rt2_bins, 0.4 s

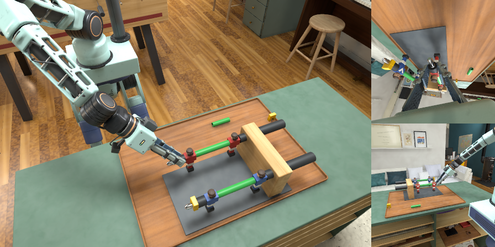R 593 139 933, 26 59 -76, -95 2 -31, 26. Base. Camera 1017 3 1592, -61 25 -75, 39 92 -2

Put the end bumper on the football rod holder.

0 128 128 128 128 128 128 225 128 128 128
